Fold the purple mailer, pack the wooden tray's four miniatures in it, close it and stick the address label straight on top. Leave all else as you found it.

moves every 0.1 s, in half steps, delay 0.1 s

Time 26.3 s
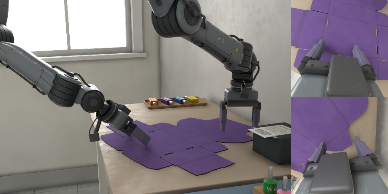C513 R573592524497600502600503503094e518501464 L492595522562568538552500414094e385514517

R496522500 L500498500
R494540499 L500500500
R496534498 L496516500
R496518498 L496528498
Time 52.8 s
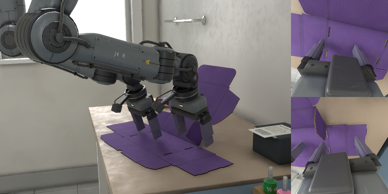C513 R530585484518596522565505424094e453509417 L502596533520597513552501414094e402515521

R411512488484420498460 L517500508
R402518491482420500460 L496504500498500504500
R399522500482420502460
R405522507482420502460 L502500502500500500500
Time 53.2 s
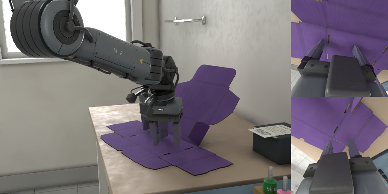C513 R509588482507598517597498475043e458505402 L505596535506600504551500414094e418513522

R405524507482422502464
R403526505480422502500
R405524507480422502500
R435516504488446503500
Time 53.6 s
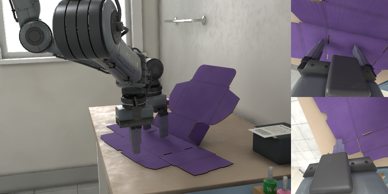C513 R487594483500600503593499536000e475506397 L505596535506600504551500414094e418513523

R476508501496478502500
R496502500
hold
R500500504
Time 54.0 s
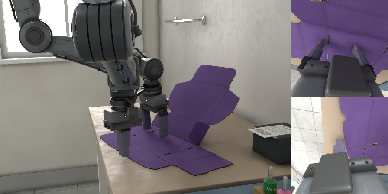C513 R482595483499600499586502552000e482507399 L505596535506600504551500414094e418513523

hold
hold
R502500502
hold
R502500502
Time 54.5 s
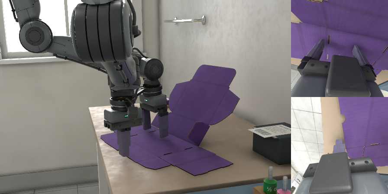C513 R482595484499600499586502551000e481508400 L505596535506600504551500414094e418513523

hold
hold
R498514502500502500500 L500510502
R498524504 L498520502500502500500
R500522504 L500520500
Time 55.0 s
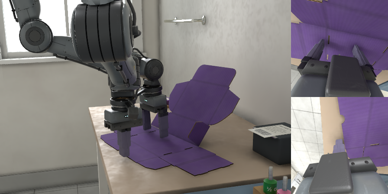C513 R482596484499600499586502551000e481508400 L505597536506600504551500414094e418513522

R506514503 L498524500
R511506505 L494524497
R517506508 L491524495
R519504510 L487524492
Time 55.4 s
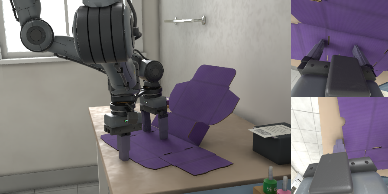C513 R482599485498600499586502551000e481508402 L505598536505600503551500414094e419513522

R519502508 L485524492
R512500503
R512498503 L485526492
R512492503
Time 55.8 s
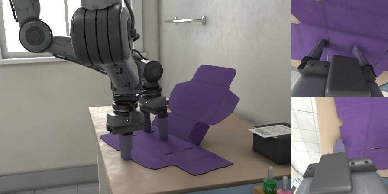C513 R483599485497600498586503551000e480509403 L505598536507600504551500414094e418513522

R512486503
R509482505
R509480505 L483526492
R511478507
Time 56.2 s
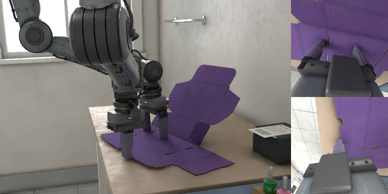C513 R483597485498600498586503551000e480509402 L505598536507600504552500414094e418513522

R511476507
R515472510 L485526492
R519470510
R523470513502502498500
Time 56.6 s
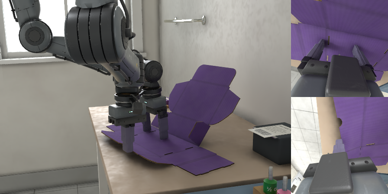C513 R485592486497600498586503551000e478509402 L505598536507600504552500414094e418513522

R524470515 L487526492
R530472518 L489526495
R534476520
R538480523 L490526497
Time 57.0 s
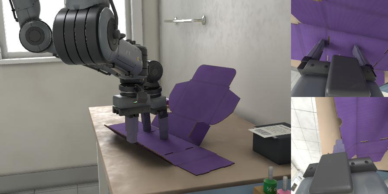C513 R488586488497600498586504551000e473509404 L505598536507600504552500414094e418513522

R541486525 L492526497
R543492525 L494526497
R545496525 L496526500
R546498523503500494500 L498528500
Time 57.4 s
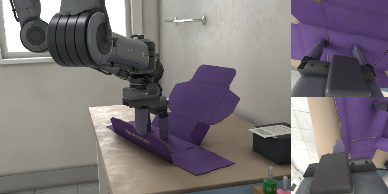C513 R495582493497600499586503551000e470511409 L505598536505600503552500414094e419513522

R550504524505500493500 L498530500
R552512520
R550520516
R543526507
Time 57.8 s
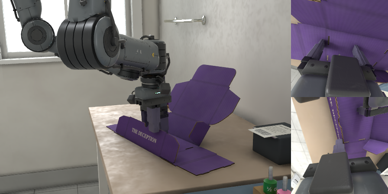C513 R505583498500600501586499551000e473513415 L505598536504600503552500414094e420513522

R533524496
R508506465
R490492428498502498500
R480500409
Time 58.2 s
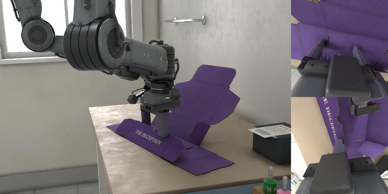C513 R510587498500600502586499551000e475513416 L505598536504600503552500414094e420513522

R479512407498500498500
R481516405503500492500
R484512410508500487500e545444387
R503510438507500489500e545458423
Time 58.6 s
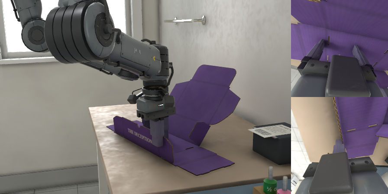C513 R505588478503600502586496550000e473506397 L506598536504600503552500414094e420513522

R520504480505500493500e532482471
R533500510503500494500e511504507
R536498520500500498500e493516527
R534492532498500502500e483526542
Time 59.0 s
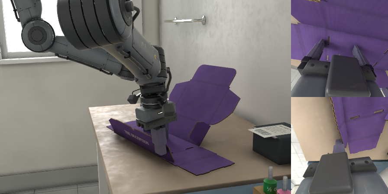C513 R508589472510599506586488550000e480501387 L506598536504600503552500414094e420513522

R530492540498500504500e482532554
R520492553498500504500
R511492562498500504500
R496498568497500506500
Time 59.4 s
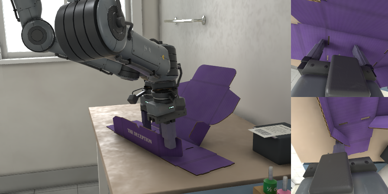C513 R514588480508600505586490550000e477507398 L506598536504600503552500414094e420513522

R486506567495500507500
R471516557495500507500
R463520544497500508500
R498500498500500500500 L498500498500500500500
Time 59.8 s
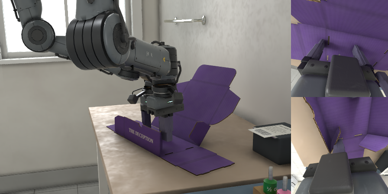C513 R512588494504600502586496550000e478512412 L506598536504600503552500414094e420513522

hold
L502502496
hold
hold
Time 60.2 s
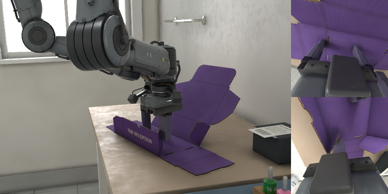C513 R512588495504600502586496550000e478513413 L506598535504600502552500414094e420513522

L498504500
R498508498500498500500 L498512502502500496500
R494514501500496502500 L498520502
R485518504498498504500 L498522502502500496500
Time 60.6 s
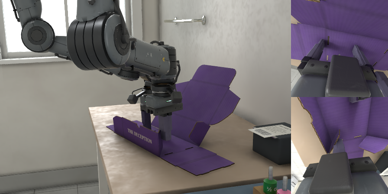C513 R512588495504600502586496551000e478512412 L506598535505600503552500414094e419513522

R475522507496500504500
R464522502
R462522500
R491520505
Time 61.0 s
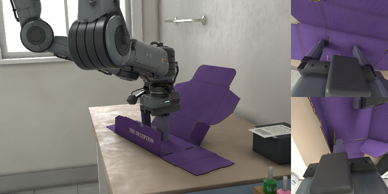C513 R509589497502600501586498552000e478513415 L506598535505600503552500414094e419513522

R528512519
R562488535
R554488541
R531494530
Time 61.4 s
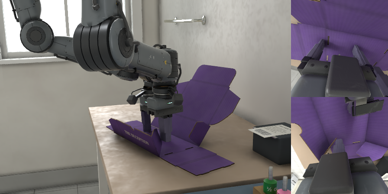C513 R514590501501600501586498552000e480514420 L506598535505600503552500414094e419513522

R511498509
hold
hold
hold
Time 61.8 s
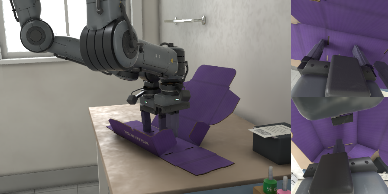C513 R518590505501600501586498552000e481515425 L506598535506600503552500414094e419513522

hold
R500500496
R503500494
R502500496
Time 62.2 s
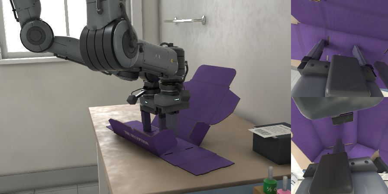C513 R518590504502600501586498552000e481515424 L506598535506600503552500414094e419513522

hold
hold
R498506500500500500540 L476484529501494490500
R494514499500500502540 L455446557500486482500
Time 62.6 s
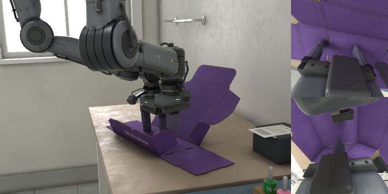C513 R518590504502600501586498552000e481515424 L505597536506600503552500415094e419513522

R488516503500500502540 L445432578500482480500
R490516503500500502540 L449442591500482482500
R496516500500500500540 L462456598500480486500
R494516501500500500540 L476468604502478486500
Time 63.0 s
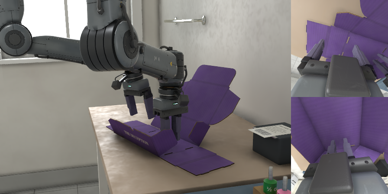C513 R516593504500600500586500552034e482515425 L494584554519598505562491422094e402515520

R494516501498500502540 L506490607507474489500
R494516501500500502539 L536510605511470491500
R498518504500500500500 L561522582509480495500
R500522500 L565532546
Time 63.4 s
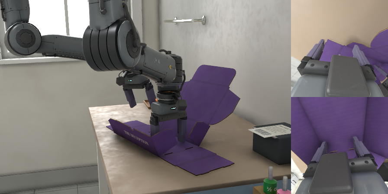C513 R515597504500600500586500551091e483515425 L498583577525596514576489436094e407515521

R500522498 L543544513
R498524498 L511548489500500498500
R498526498 L478532477501496492500
L461506473502494486500
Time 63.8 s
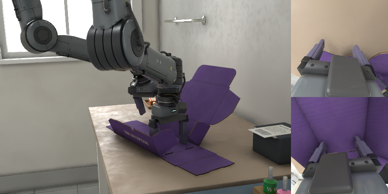C513 R515598505500600500586500552094e484515426 L505592578527595515576489437094e417513526

L448498464502496486500
L442500459502500486500
L449502456504506484500e427498451
L459500457510512485500e423496469
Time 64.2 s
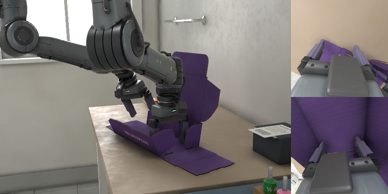C513 R515598505500600500586500552094e484515426 L495590572539591516576478439094e406514513

L471494454513518489500
L484492450513522495500
L506496446516524502500
L529502445517526508500
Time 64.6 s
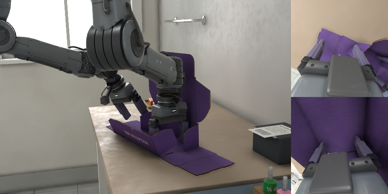C513 R515598505500600500586500552094e484515426 L490589561547586518566479428094e392512506

L555512446516524514500
L565514459514522518460
L526492487504520521460
L468468512491512523460
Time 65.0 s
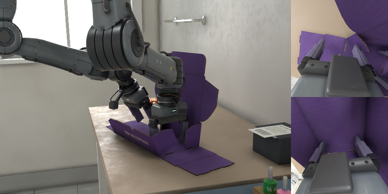C513 R515598505500600500586500552094e484515426 L501591551542589520553494415094e397514511

L425456507486504535500
L406456481485500543460
L396468464488498535460
L388484457491498521460
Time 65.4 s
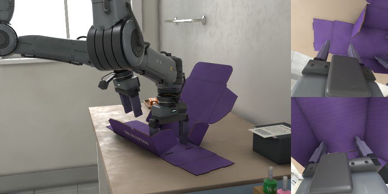C513 R515598505500600500586500552094e484515426 L485582549518598510551499414055e392515518

L389498451495498509460
L401508450498500504462
L439530467498500502500
L483548490
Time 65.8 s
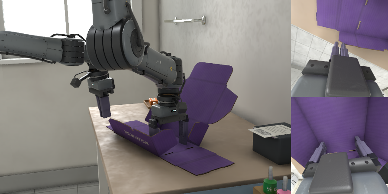C513 R515598505500600500586500552094e484515426 L462583539511599507551500414002e373511519

L517536508
L530514520
L537500525
L542498521
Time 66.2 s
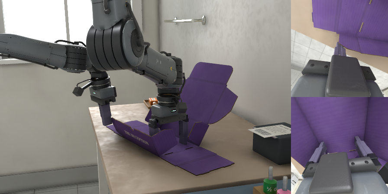C513 R515598505500600500586500552094e484515426 L466589541511599506552500414000e376511514

L546496517500500502500
L551494510498500504500
L555492494498500504500
L557494480498500504500
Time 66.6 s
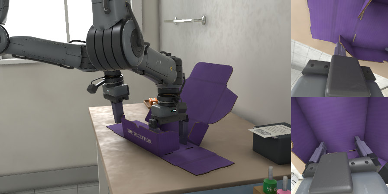C513 R515598505500600500586500552094e484515426 L477588543509599505552500414000e386514518

L554502466497500506500
L550512451495500507500
L535518444495500507500
L521518444495500505500
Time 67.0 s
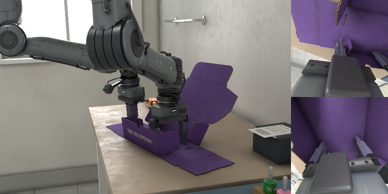C513 R515598505500600500586500552094e484515426 L488589535504600503552500414000e399515521

L508500487498500504500
R498522498 L504480533
R498508498 L499472556502500496500
R498494498 L491474559503500494500
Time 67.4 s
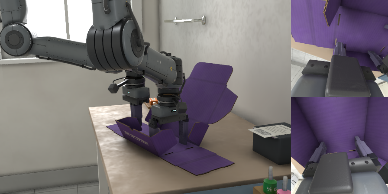C513 R515598505500600500586500552094e484515426 L490588534502600502551500414000e404515522

R498490498 L476482570502500496500
L462492582
L456504587
R500500500 L456514587500500502500
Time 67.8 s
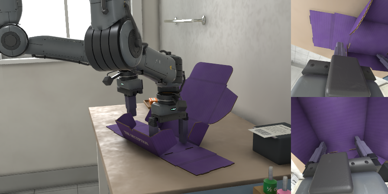C513 R515597504500600500586500552094e483515425 L484585551505600503551500414000e399516524

L456520585502500504500
L458526584
L459542576
L465552560
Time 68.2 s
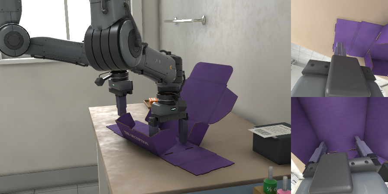C513 R515597504500600500586500551094e483515425 L475590570503600503551501414000e398515523

L480536534
L495512511
hold
hold
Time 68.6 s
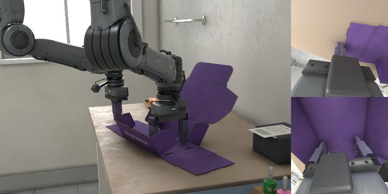C513 R515597504500600500586500551094e483515425 L471596576503600503551501414000e400515523

hold
L500500500500500502500
R500500502
hold
R498502502
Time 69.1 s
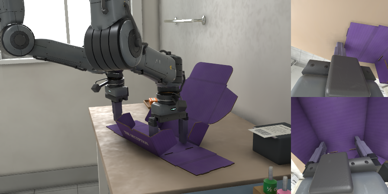C513 R515597505500600500586500551094e483515425 L471596576502600503551502414000e400515523

hold
R500500500
hold
R500504500 L500506498
R500512498 L502514496
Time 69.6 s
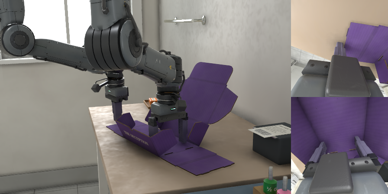C513 R514597505500600500586500551094e483515426 L471596576502600503551502414000e400515523

R502518498 L503516494
R502522498 L503514494
R500526500 L505510493
R498526502 L507508489
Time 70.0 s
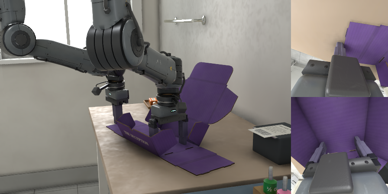C513 R515598505500600500586500551093e484515426 L471598575502600503551502414000e401515523

R496526504 L510508485
R495526505 L510506485
R493526507 L510502487
L507496491
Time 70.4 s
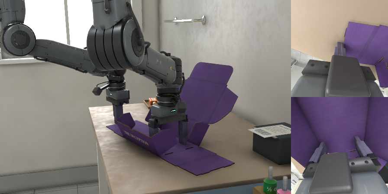C513 R515598505500600499586500551093e485515426 L472598574501600504551503414000e401515524

L507488491
L507478491
L507472489
L510470487
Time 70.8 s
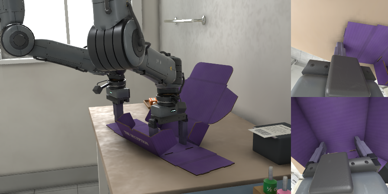C513 R515598505500600499586500551093e485515426 L472596574501600504552503415000e400515524

L510468485
R495526505 L512466483
L512468481
R496526504 L512472481
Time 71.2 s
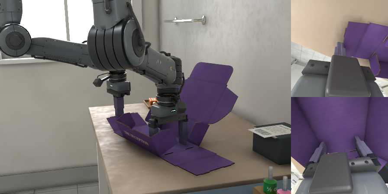C513 R515598505500600499586500551093e485515426 L473589572501600504552503414000e397515525

L512478481
R498526502 L512482479
L515488478
L515492476
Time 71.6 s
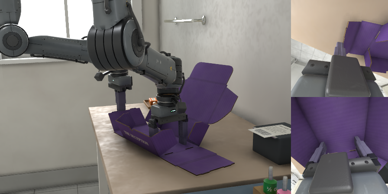C513 R515598505500600499586500551093e484515426 L475584569502600504552503414000e396515526

R498526500 L517500474
L520512470
L517514472
L517510474
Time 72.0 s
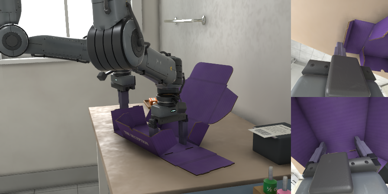C513 R515598505500600500586500551093e484515426 L479584563502600504551502414000e397515526

L513504475
L510494481
L508486485
L510482485
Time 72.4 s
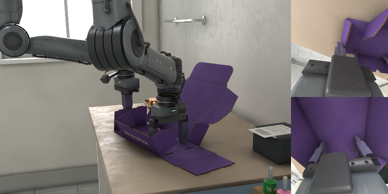C513 R515598505500600500586500551093e484515426 L482585558502600504552502414000e398515526

L510482483
L512482481
L512482479
L512484479
